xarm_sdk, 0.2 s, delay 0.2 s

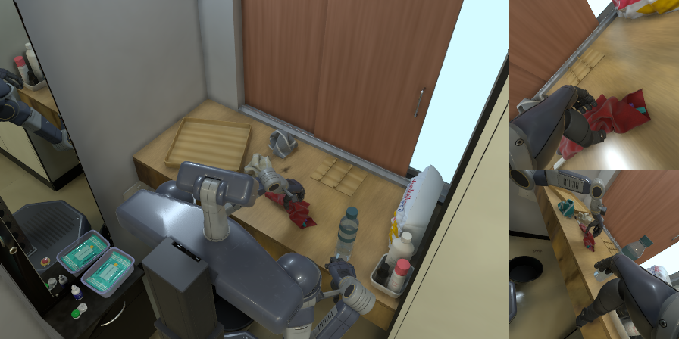R 293 -231 932, 15 15 -98, 71 67 21, 96, tips 15 -12 123, 21 105 125, 4 106 125, -13 107 122, -28 104 102. L 559 90 848, 1 0 -100, -98 22 -1, 51, tips 15 -14 125, 21 -80 126, 4 -80 126, -13 -80 122, -27 -81 110. Base. Camera -453 -498 2235, 55 43 -72, 60 -80 -1
right.set_servo_cartesian([293.1, -230.9, 932.3, 167.8, -0.3, 133.5])
right.set_gripper_position(850)
right.move_thumb(15.0, -12.1, 123.0)
right.move_index(21.0, 104.7, 124.6)
right.move_middle(3.6, 106.0, 125.2)
right.move_ring(-12.8, 106.7, 121.5)
right.move_little(-28.1, 104.4, 102.2)
left.set_servo_cartesian([559.4, 89.5, 847.9, -179.3, 0.1, -102.6])
left.set_gripper_position(449)
left.move_thumb(14.6, -14.3, 124.9)
left.move_index(21.1, -79.9, 125.6)
left.move_middle(4.2, -80.0, 125.5)
left.move_ring(-12.6, -80.5, 121.7)
left.move_little(-27.2, -81.3, 109.7)
base.move(0.0, 0.0, 0.0)

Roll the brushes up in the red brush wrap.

right.set_servo_cartesian([293.1, -230.9, 932.2, 167.7, -0.3, 133.5])
right.move_thumb(15.2, -11.9, 123.5)
right.move_index(21.0, 105.9, 124.4)
right.move_middle(3.7, 106.2, 125.2)
right.move_ring(-12.7, 106.3, 121.6)
right.move_little(-28.0, 104.6, 102.3)
left.set_servo_cartesian([548.9, 109.8, 877.7, -177.4, 0.1, -100.7])
left.set_gripper_position(354)
left.move_thumb(14.6, -19.3, 124.8)
left.move_index(21.1, -74.1, 125.6)
left.move_middle(4.2, -74.2, 125.5)
left.move_ring(-12.6, -74.5, 121.7)
left.move_little(-27.7, -77.8, 109.2)
